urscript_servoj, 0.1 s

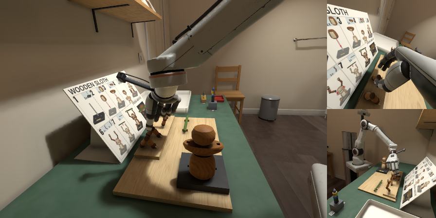R joints -19 16 111 -81 59 118, 685 41 100, 36 -2 -93, 38 -91 17, 44, tips 21 34 176, 33 99 178, 9 99 178, -14 57 94, -30 55 85. Torso joints 409. Camera 315 462 360, 55 -75 -35, -82 -57 -6
servoj([-0.3267, 0.2764, 1.9351, -1.4073, 1.0266, 2.0589])
rq_move(173)
set_thumb([0.021, 0.034, 0.176])
set_index([0.033, 0.099, 0.178])
set_middle([0.009, 0.099, 0.178])
set_ring([-0.014, 0.057, 0.094])
set_little([-0.030, 0.055, 0.085])
set_torso([0.409])

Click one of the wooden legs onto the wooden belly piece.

servoj([-0.3259, 0.2752, 1.9377, -1.4079, 1.0252, 2.0606])
rq_move(175)
set_thumb([0.021, 0.035, 0.176])
set_index([0.033, 0.098, 0.178])
set_middle([0.009, 0.098, 0.178])
set_little([-0.029, 0.055, 0.085])
